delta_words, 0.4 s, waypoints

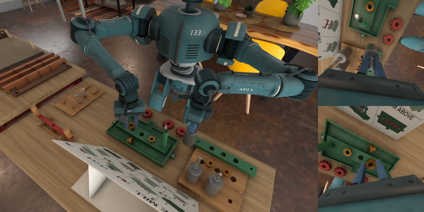R -88 566 441, 0 100 0, -99 0 -15, 29. L 148 507 388, -1 100 -1, 43 1 90, 16. Base. Camera 1475, 3 72 70, 100 -5 0

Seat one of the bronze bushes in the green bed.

R left 2 up 17 away 8 cw 35 close 28 L up 4 away 1 tipaway 0 close 16 B500500500
